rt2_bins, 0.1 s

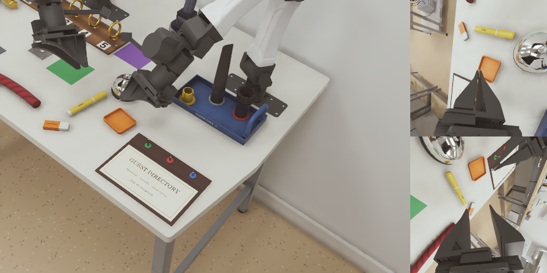R 398 -32 124, 36 61 -71, 12 72 68, 45. L 382 93 86, 55 -29 -78, -82 2 -58, 4. Camera 974 633 884, -59 -29 -75, -58 81 13

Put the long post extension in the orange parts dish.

0 128 128 128 128 128 128 103 129 128 124 128 128 128 255
